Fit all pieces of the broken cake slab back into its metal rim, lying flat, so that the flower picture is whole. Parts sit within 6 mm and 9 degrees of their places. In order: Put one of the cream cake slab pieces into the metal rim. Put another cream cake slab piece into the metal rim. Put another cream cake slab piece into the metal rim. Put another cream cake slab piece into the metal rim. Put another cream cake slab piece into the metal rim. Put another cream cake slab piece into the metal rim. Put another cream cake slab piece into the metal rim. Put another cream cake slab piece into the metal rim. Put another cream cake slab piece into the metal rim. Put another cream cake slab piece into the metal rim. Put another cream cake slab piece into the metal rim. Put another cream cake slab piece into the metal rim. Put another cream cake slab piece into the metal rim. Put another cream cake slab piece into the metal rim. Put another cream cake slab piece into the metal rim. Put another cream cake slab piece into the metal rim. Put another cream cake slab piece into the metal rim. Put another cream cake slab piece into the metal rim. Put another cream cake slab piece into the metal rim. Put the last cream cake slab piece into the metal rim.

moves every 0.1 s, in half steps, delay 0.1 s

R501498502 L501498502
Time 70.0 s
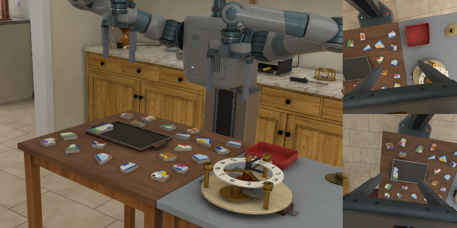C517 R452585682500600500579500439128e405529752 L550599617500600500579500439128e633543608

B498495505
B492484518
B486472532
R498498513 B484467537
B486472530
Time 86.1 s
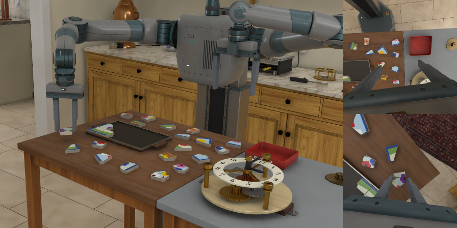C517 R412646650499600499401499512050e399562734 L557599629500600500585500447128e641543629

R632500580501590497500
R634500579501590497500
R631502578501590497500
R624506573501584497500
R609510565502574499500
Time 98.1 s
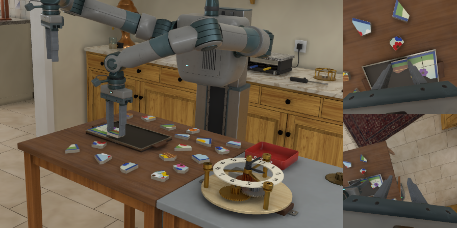C517 R386589690500600500449500586053e391538774 L453649651500600500426500568056e532551637

L503508501
L503508501
L500508500
L500506500
L500504500
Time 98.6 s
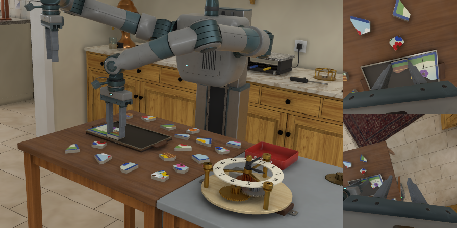C517 R386589690500600500449500586053e391538774 L453651651501600500426500567056e531552637

hold
hold
hold
hold
L503498501500500500510
L503498501500500500504
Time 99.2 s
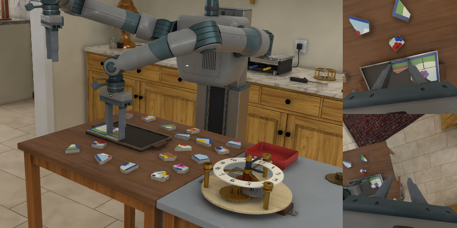C517 R386589690500600500449500586053e391538774 L453651651501600500426500567056e531553637

hold
hold
L503492501
L504484500
L517472489498506501500
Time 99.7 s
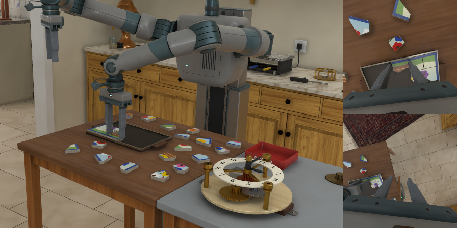C517 R386589690500600500449500586053e391538774 L453651651501600500426500567060e531552637

L540462472498514501500
L572462449500526500500
L605468425500536500500
L628480408500544500500
L641490399500548500500
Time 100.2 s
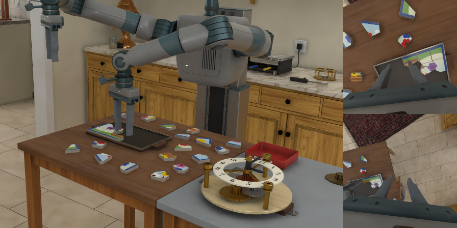C517 R386589690500600500449500586053e391538774 L466645641500600499438501578060e545548629

L646498396502550499503
L647502393502550499500e642506448
L641508399502548499500
L631512406500546500500
L608516425500538500500
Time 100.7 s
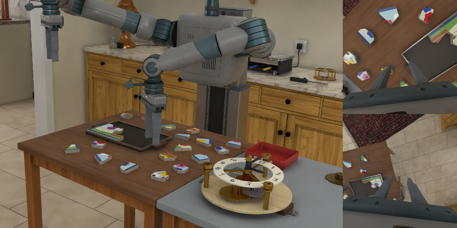C517 R386589690500600500449500586053e390538774 L493646621500600500467500594063e574548619

L573514450500526500500
L542512473
L519506488499506498500
hold
hold
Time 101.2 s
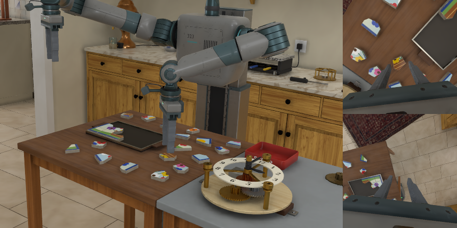C517 R386589690500600500449500586053e390538774 L503648615500600500478500598063e583550617

hold
hold
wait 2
L503504501
L503508501
L502518499
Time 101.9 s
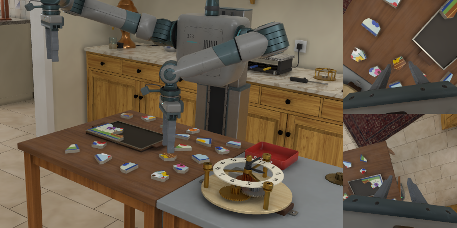C517 R386589690500600500449500586053e390538774 L503648615500600500478500598063e583551617

L502524499
L502528499
L503526501
L503520501
L501512502
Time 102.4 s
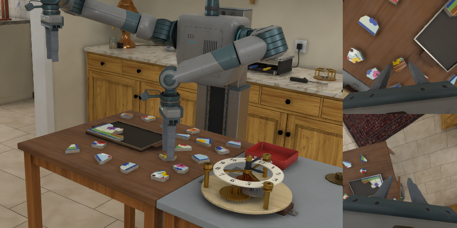C517 R386589690500600500449500586053e390538774 L503653614500600500478500598063e582554616

L501506502
hold
hold
L503498501500498500483
hold
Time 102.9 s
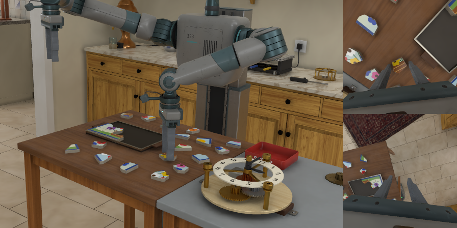C517 R386589690500600500449500586053e390538774 L503654615500600500478500598055e581554616

hold
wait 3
L503486501
L503474501
L499460503501504502500
L497452506500512500500e500474504
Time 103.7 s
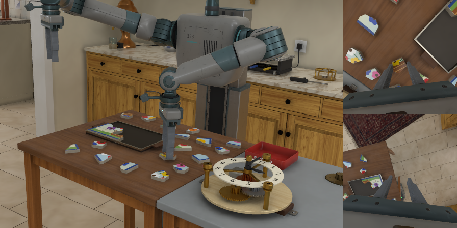C517 R386589690500600500449500586053e390538774 L503652614500600500477500597050e582553617

L485458519500532500500e485478506
L472468533500554500500e470486507
L459482546500576500500e456498507
L450492556500592500500e446506508
L446496560500602500500e439512509
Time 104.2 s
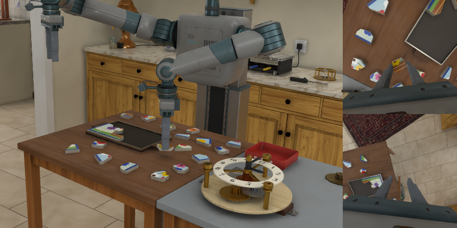C517 R386589690500600500449500586053e390538774 L498646619500600500507500600050e577550618

L445498563500606500500e438516510
L443498564501608502500e439514512
L442498562501608502500
L442498562501608502500
L442498562500608500500
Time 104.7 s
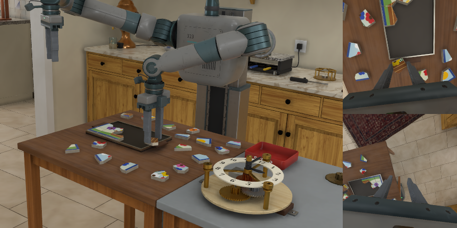C517 R386589690500600500449500586053e390538774 L486646631500600500570500571050e565552620

L443498564500608500500
L443498564500608500500
L443498564501608502500e433514524
L443500564501608502500
L443498564501608502500
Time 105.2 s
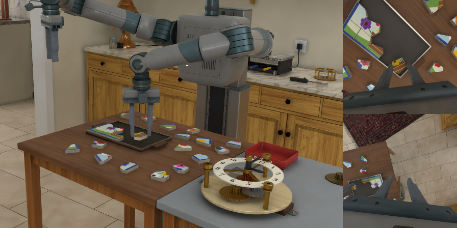C517 R386589690500600500449500586053e390538774 L475646643500600500600500507050e553554624

L443498564500608500500
L445500563498608501500
L444502561498606501500
L447506559501600502500
L454510551501588502500
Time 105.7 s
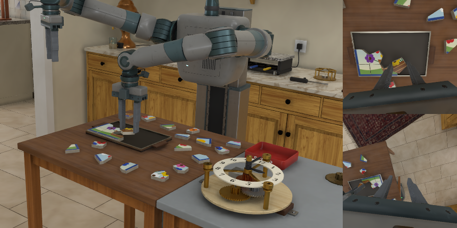C517 R386589690500600500449500586053e390538774 L463646655500600500579500439050e540558630

L468510537500564500500
L481508524498542501500
hold
hold
hold
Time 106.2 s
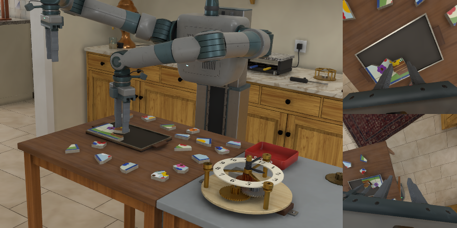C517 R386589690500600500449500586053e390538774 L457648661500600499552499415050e535560633

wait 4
L503500501
L503502501
L503508501
L503510501
L500512500
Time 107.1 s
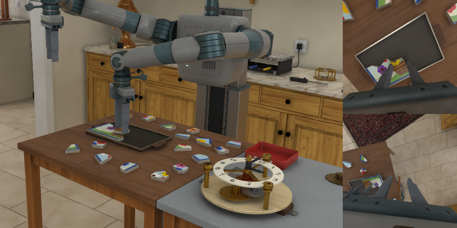C517 R386589690500600500449500586053e390538774 L457649661500600499552500415050e535561633

L498510501
L498506501
hold
hold
hold
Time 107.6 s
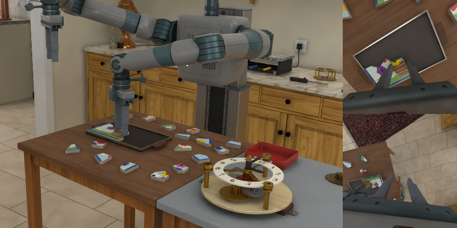C517 R386589690500600500449500586053e390538774 L457651661500600499552500415050e535562633

hold
L503498501500500500510
L503498501500500500504
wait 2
L503494501
L503486501e501488502
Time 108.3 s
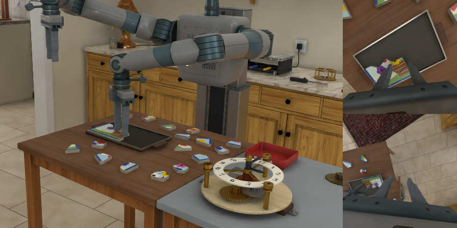C517 R386589690500600500449500586053e390538774 L457651661500600499552499415054e535562633

L516474510500502500500
L538462525500506500500
L567460546502510499500
L595468565500512500500
L617480581500514500503
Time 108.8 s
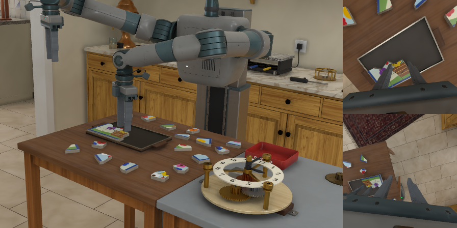C517 R386589690500600500449500586053e391538774 L463646665500600500549500413054e539556631

L629490591500516500500
L633498595502518499505e541484479
L633504595502518499500e532490483
L630510592502518499500e521494489
L622514585501516497500
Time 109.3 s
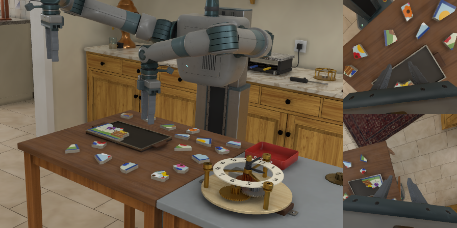C517 R386589690500600500449500586053e390538774 L486645682499600499539500408059e547552627

L600516570501512497500
L570516547501508497500
L539512527502504499503
L520506512502502499500
hold
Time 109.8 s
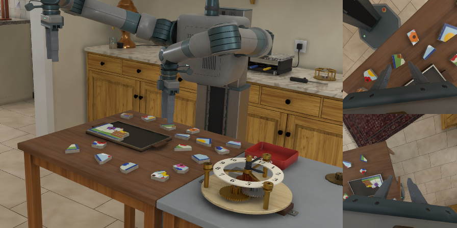C517 R386589690500600500449500586053e390538774 L501648693500600499533500406062e547554627

hold
hold
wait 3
L501504502
L501510502
L503518501
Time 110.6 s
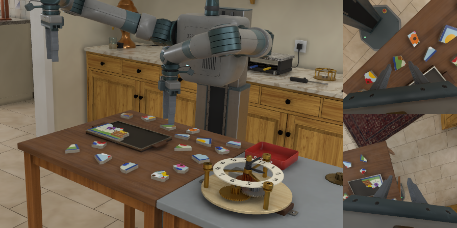C517 R386589690500600500449500586053e390538774 L502648693500600500533500406062e547554627

L502524499
L502528499
L503528501
L503520501
L503512501
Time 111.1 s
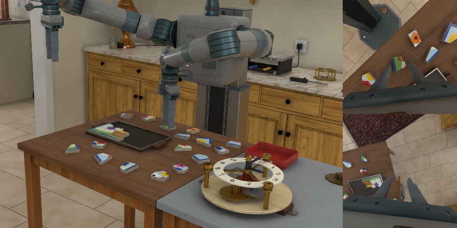C517 R386589690500600500449500586053e390538774 L502653693500600500533500406062e546559627

hold
hold
hold
L503500501500502500482
hold
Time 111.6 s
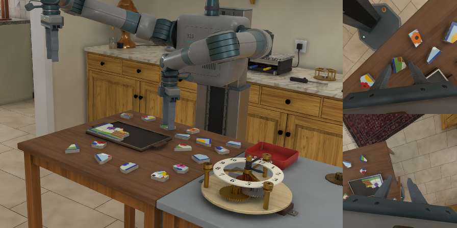C517 R386589690500600500449500586053e390538774 L502654693500600500533500405062e546559627

hold
L503498501500500500500
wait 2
L503488501
L502476499
L499460498500496500500
L496452493500490500500
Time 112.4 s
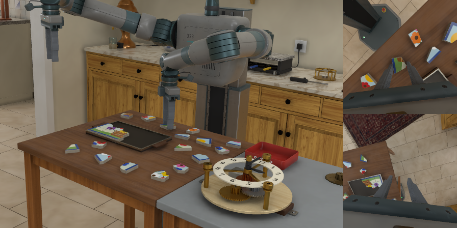C517 R386589690500600500449500586053e390538774 L502653693500600500532500405048e546557627

L484456479500470500500e518464495
L472470460500448500500
L458482441500426500500
L450492427500410500500
L445496421498402501500
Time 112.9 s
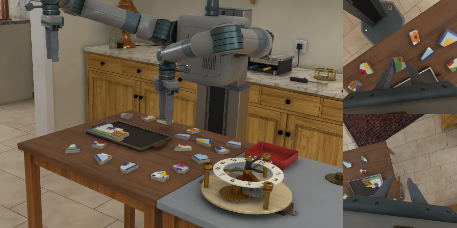C517 R386589690500600500449500586053e391538774 L497646687501600500557500418048e550553626

L444498419498398501500
L444498419498398501500e511504494
L443498417499396503500e507504496
L443498417499396503500e502502499
L443498417499396503500
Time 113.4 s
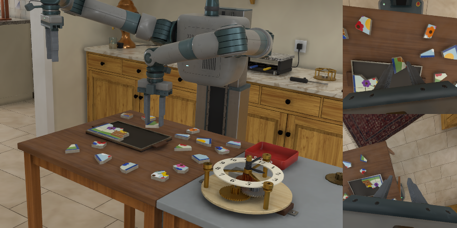C517 R386589690500600500449500586053e391538774 L486646671501600500596499473048e552554624

L443498417498398501500
L441498418498398501500
L441500418498398501500
L444502419498398501500
L448506423498404501500
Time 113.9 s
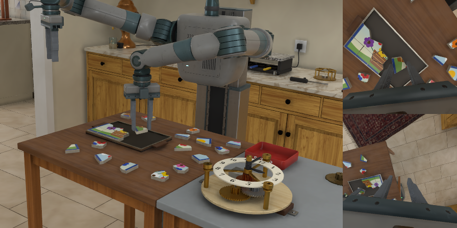C517 R386589690500600500449500586053e390538774 L474646655501600500591499541048e550556625

L453508432498414501500e474512511
L465508451498438501500e476512510
L480506470499460503500e481506508
L493504486
hold
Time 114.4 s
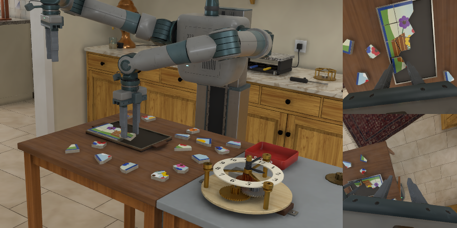C517 R386589690500600500449500586053e390538774 L466648644501600500562500578048e547557627

hold
hold
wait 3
L501500502
L501502502
L501506502
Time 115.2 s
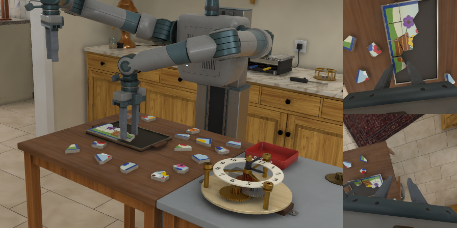C517 R386589690500600500449500586053e390538774 L466649644500600500561500579048e547557627

L503508501
L503508501
L503508501
L501508502
L501508502
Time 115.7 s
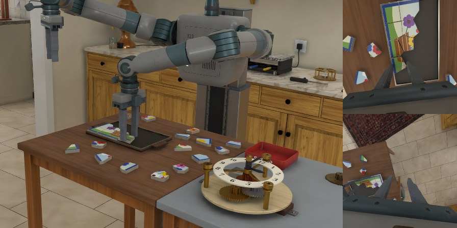C517 R386589690500600500449500586053e390538774 L466650644500600500561500579048e546558627

L500508500
L499506498
L502504499
L502502499
hold
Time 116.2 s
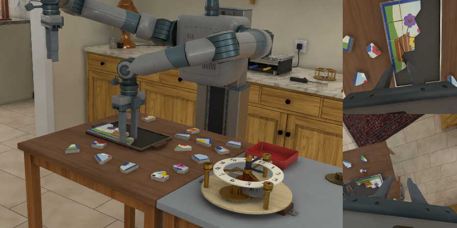C517 R386589690500600500449500586053e390538774 L466652643500600500561500579048e546559627

hold
hold
L503498501500500500510
L503498501500500500506
hold
hold
